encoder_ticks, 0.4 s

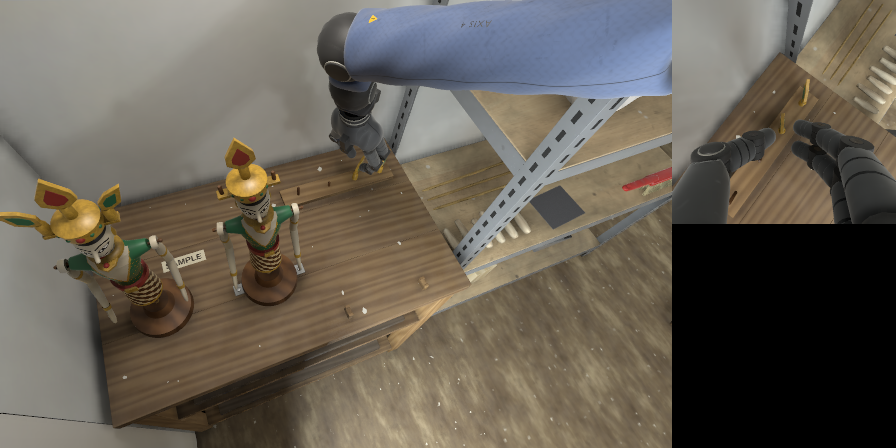R joints 92 22 -126 60 -64 1 -78, 999 -353 105, 13 -27 -95, -87 -49 2, 21, tips 0 -23 177, 15 21 178, -15 21 178. Torso joints 767. Base. Camera 531 5 801, 41 -29 -87, -44 -89 9
3094,2301,611,2728,1323,2065,1157,21,0,-23,177,15,21,178,-15,21,178,767,0,0,2048

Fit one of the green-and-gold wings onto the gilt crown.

3090,2301,611,2728,1330,2058,1159,21,0,-23,177,15,21,178,-15,21,178,767,0,0,2048
